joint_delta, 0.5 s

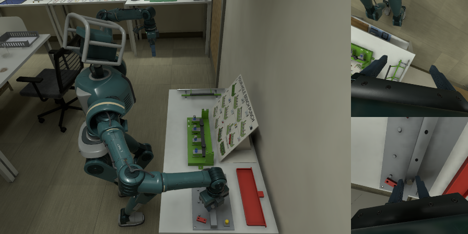R joints 87 79 -99 80 -89 78 -107, 423 -544 52, 0 0 -100, 95 31 0, 31. L joints 3 123 27 116 133 -98 36, 304 321 356, 0 0 -100, 0 100 0, 110. Torso joints 333. Base. Camera 217 -1004 1007, 11 73 -67, 98 -19 -4

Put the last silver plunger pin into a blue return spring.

R501500501500500502500479 B500500500
